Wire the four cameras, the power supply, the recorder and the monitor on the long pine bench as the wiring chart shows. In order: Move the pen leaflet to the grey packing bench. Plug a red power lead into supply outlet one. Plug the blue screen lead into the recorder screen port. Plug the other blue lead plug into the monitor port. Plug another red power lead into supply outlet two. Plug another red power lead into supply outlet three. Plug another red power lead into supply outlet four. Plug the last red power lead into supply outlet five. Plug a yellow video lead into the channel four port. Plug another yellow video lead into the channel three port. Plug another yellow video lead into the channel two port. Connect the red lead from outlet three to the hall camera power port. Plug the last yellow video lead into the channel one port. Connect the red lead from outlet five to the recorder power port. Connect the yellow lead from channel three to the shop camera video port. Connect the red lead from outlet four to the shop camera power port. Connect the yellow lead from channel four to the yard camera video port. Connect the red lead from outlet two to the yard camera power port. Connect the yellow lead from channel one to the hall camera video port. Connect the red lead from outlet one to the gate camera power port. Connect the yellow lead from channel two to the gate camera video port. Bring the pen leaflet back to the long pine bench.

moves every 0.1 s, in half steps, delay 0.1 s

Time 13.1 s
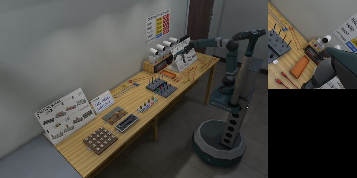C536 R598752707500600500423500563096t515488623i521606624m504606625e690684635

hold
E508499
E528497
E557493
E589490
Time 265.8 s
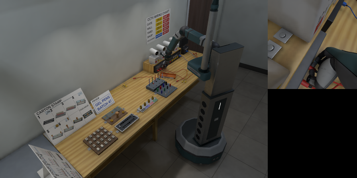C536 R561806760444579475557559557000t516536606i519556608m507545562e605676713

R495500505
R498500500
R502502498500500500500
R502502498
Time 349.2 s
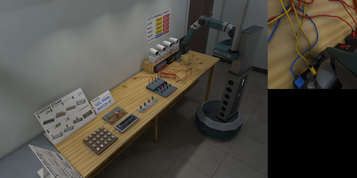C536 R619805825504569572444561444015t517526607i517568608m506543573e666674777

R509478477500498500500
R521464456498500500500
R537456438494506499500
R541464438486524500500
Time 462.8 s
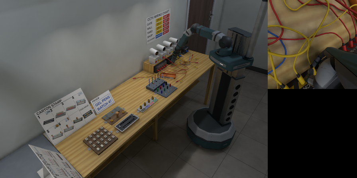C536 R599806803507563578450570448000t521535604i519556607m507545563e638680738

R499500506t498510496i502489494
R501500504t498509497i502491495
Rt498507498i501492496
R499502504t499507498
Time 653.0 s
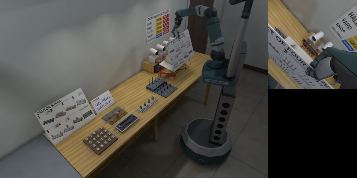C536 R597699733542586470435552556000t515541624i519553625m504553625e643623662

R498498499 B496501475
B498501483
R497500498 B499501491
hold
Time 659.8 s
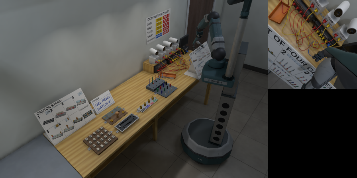C536 R663750767546584470439554558096t515488623i522606624m504606625e662641695

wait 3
R496494502
R491484506500498500500
R485460512500496500500
R483436516500496500500
R494418506502502501500
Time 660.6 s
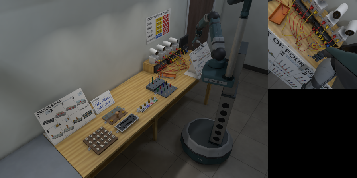C536 R661746768546584471438554557096t515488623i522606624m504606625e661640694

R512416489503512502500
R533438469506524501500
R547466454510536504500
R555486449511542505500
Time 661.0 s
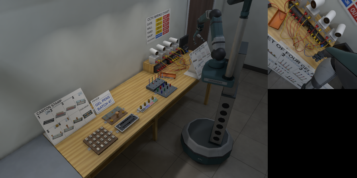C536 R663730766543585470442552563096t515488623i522606624m504606625e662633686

R555496449513544506500
R551506452513546506500
R550512453515546507500
R545520458516548508500
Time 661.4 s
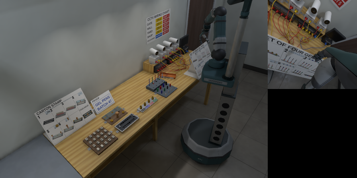C536 R674729755528590466465542584096t515488623i522606624m504606625e667626674

R543528461516548508500
R538534465518548509500
R536538468520548510500
R533542469520548510500
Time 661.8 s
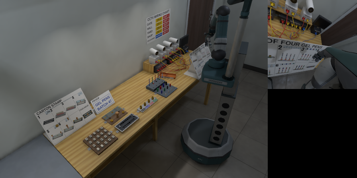C536 R682735747510595471496529596096t515488623i522606624m504606625e669622666

R531546470519546512500
R530548471520546513500
R529550473522544514500
R526554474522544514500
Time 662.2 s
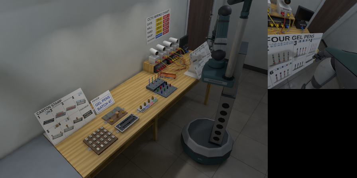C536 R688745741493599485529516594096t515488623i522606624m504606625e672622665

R525558475522542514500
R524562477522540514500
R523568479522538514500
R519576481522534514500
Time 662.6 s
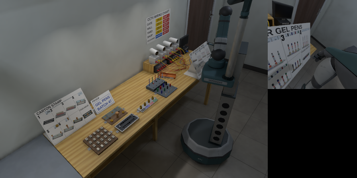C536 R692757737481598506557506582096t515488623i522606624m504606625e676625671

R517582484520530513500
R511592490514520508500
R502600497510510504500
R494604506504502500500
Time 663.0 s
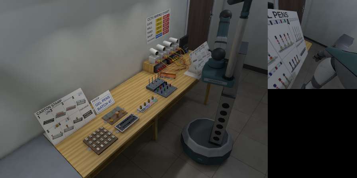C536 R695775735475594524573502568096t515488623i522606624m504606625e685639689

R487602513500496500500
R482590517500494500500
R479572518503496502500
R484548514
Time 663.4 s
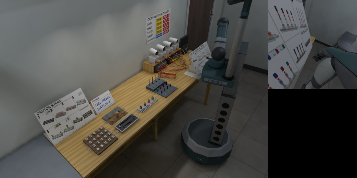C536 R692799738473593525572502570096t515488623i522606624m504606625e689664707

R489528510
R494512506502500501500
hold
hold
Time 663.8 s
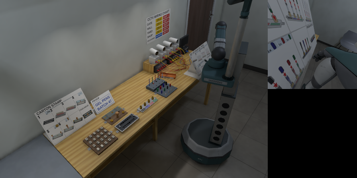C536 R690804739472592527571502570096t515488623i522606624m504606625e688669709

hold
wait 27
R498500503
R494500506502500501500
R490500508503500502500
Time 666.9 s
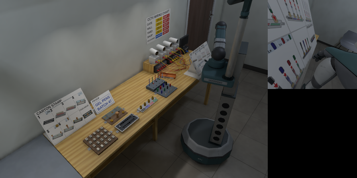C536 R689804740472592527571501570096t515488623i522606624m504606625e688669710

R485500512503500502500
R481500516504500505500
R476500520504500505500t501500500
R476502523506500506500
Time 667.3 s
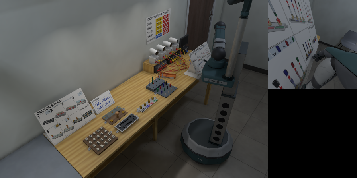C536 R686804742470591529571501570096t514487623i522606624m504606625e686669711

R475502525506500506500t502501500
R474500524506500506500
R474500524506500506500
R474500524506500506500
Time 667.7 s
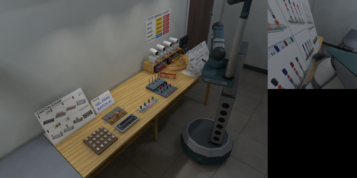C536 R681804748466588533571502570096t515488623i521606624m504606625e681671712

R475500525506500506500t502500500
R475502525506500506500i500499500
R474502524506500506500
R474500524507500507500
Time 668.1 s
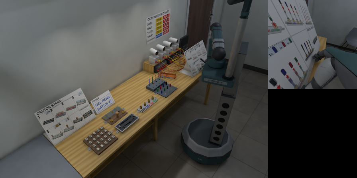C536 R675804753462585536571502570096t515488622i521606624m504606625e677672714

R475500522507500507500t501501500i500499500
R475502525506500506500i500499500
R475502525505500508500t501502500i500497501
R476502523506500506500i500496501
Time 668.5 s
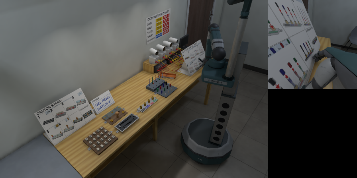C536 R670804758458581540571502570096t515488622i521606624m504606625e673675715

R476502523507500507500t502504501i500494502
R476502523507500507500t502504501i500493502
R479502522506500506500t502504501i500493502
R485502517504500505500i500494502
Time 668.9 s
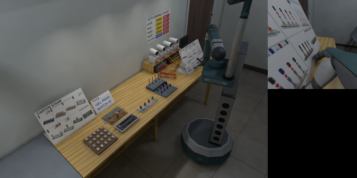C536 R664804763454577544571503571096t516490623i521601625m504606625e670677716

R491500511i500495501
Ri500495501
Ri501497501
R500502500i501497501
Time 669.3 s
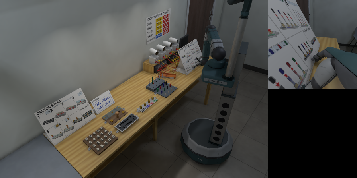C536 R662804766452575545571503571094t516492623i520596626m504606625e668678716

Ri501498500
Ri500499500
Rt500501500i500500499
Ri500501500
Ri500499500
Rt500501500i500498501
Ri500499500
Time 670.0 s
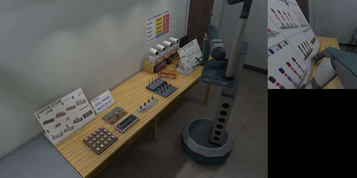C536 R661804766452575545571503571093t516493623i521596627m504606625e668678716

hold
Ri501500500
Ri500499500
Ri500498501
Rt499500500i500499500
hold
Ri501501499
Ri501500500
Rt500498501i500499501
Rt500496500
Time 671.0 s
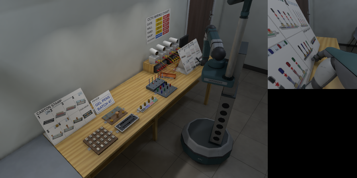C536 R662804766452575545571503571093t515493623i521596626m504606625e668678717

Rt500496500
Rt500497499i500501499
Ri500503499
Rt500499500i500504499
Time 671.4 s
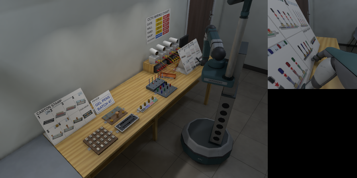C536 R662804766452575545571503571096t515489623i521595627m504606625e668678717

R497500501i500506499
Ri500507498
Ri500506498
hold
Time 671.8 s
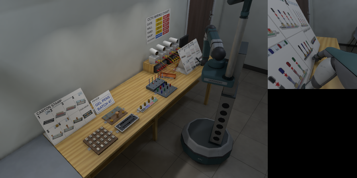C536 R661804766452575545571503571096t515488623i521604625m504606625e668678717

hold
hold
R499500502502500501500
R495500504
R494500506501500503500
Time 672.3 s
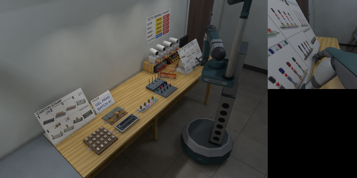C536 R661804766452575545571503571096t515488623i521606624m504606625e668678717

R493500507502500504500
R492502509
R492502509503500502500t502500500
R495500508
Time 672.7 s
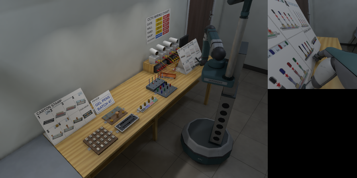C536 R659804767450573546571503571096t514488623i521606624m504606625e667679717

R495500508502500501500
R492502509502500504500t502501500
R492502509i501500500
R493502507503500502500t503501501
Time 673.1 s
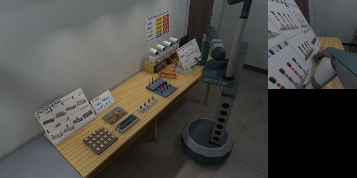C536 R657804769449571548571503571096t514487623i521606624m504606625e665680717

R493500507
R493500507502500504500
R494500510i500499500
R494502510503500502500
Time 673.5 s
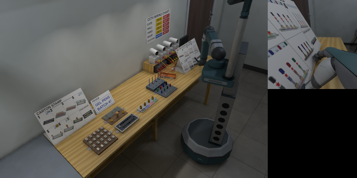C536 R656804771448570549570503571096t515488623i522606624m504606625e665681717

R493502507503500502500i500497501
R493500507t501501500i500496501
R494500510501500503500i499494502
R492502509502500504500i499493502
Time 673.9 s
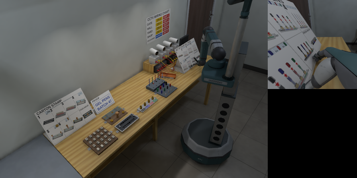C536 R654804772447568550570503571096t516488623i521605624m504606625e663682718

R492502509502500504500i499493502
R493502507502500504500t501502500i500494501
R491502506i500495501
R490502508503500502500t501503500i500495501
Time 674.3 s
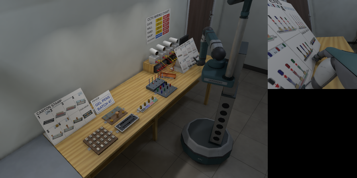C536 R652804774445566551571504571096t515488623i520599626m504606625e663683718

R491502511503500502500i500494502
R492502509502500504500t501503501
R495502508t501503501i501497501
R495502508502500501500i501499500
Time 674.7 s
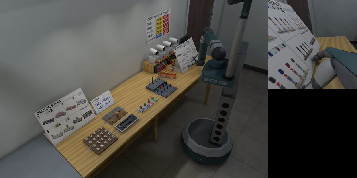C536 R650804776444564552570504571096t516489622i520595627m504606625e661684718

R496502507502500501500i501501499
R497502505i501502499
Rt501503500
Rt501502500i500499501
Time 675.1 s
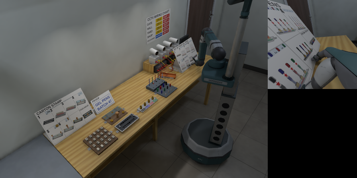C536 R649804777443563553570504571095t516491623i521596626m504606625e660685718

Ri500504499
Rt501501500i500507499
Ri500509497
hold
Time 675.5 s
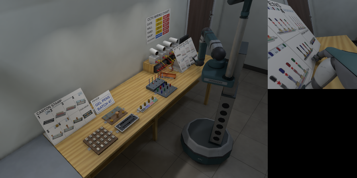C536 R648804777443563553570504571096t516492623i521599626m504606625e660685718

Ri500503499
hold
R508502503
hold
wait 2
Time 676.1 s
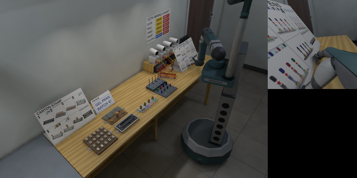C536 R648804777443563553570504571096t516491623i521606624m504606625e660685718

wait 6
Rt500501500
hold
hold
hold
Rt499498501
Rt499496501
